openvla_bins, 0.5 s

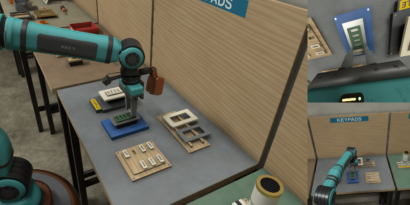R -85 26 1036, -4 83 55, -48 -50 72, 33. Camera 670, 4 -83 -55

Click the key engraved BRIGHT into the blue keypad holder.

127 138 134 128 128 128 53
